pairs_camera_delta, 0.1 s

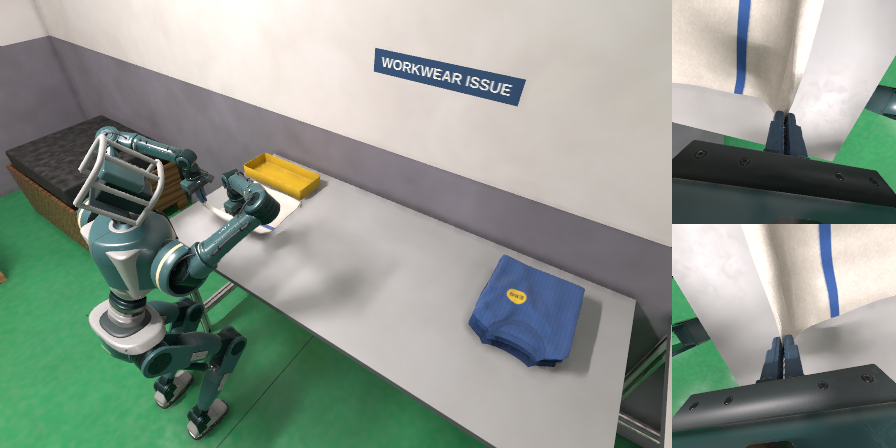R -363 -13 1528, 4 72 69, 59 -58 57, 4. L -565 -105 1635, 6 70 71, -57 60 -55, 4. Base. Camera 1923, 0 -75 -66

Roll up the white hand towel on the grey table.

R: position x=-9 y=+20 z=+1 rotation rx=-3.3 ry=-1.3 rz=+1.5 grip=+1 | L: position x=-9 y=+20 z=+1 rotation rx=-2.9 ry=-1.6 rz=+1.8 grip=-3 | base forward=+0 left=+0 turn_left=+0.0
